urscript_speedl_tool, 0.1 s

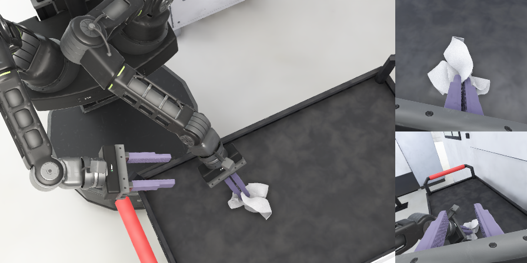R -136 1374 498, 92 37 15, 16 0 -99, 49. L 39 1668 537, 45 81 -37, -83 23 -52, 4. Camera 2539, -4 92 39, 100 5 0

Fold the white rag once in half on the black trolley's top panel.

speedl(in_tool([0.001, 0.003, 0.007, 0.00, 0.00, 0.00]), a=5) # right
rq_move(141) # right
speedl(in_tool([0.007, -0.177, 0.055, 0.00, 0.00, 0.00]), a=5) # left
rq_move(242) # left
